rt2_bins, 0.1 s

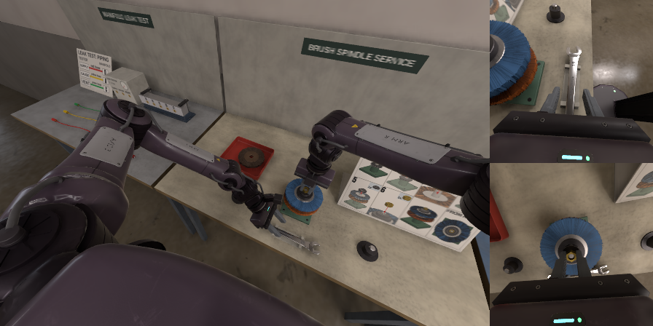R 542 -3 138, 0 0 -100, -9 -100 0, 18. L 402 36 56, 0 -67 -74, -100 -1 0, 44. Base. Camera 125 36 706, 57 29 -77, 45 -89 0

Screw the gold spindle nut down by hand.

0 128 128 128 128 128 86 229 128 128 128 128 128 128 152 128 128 128
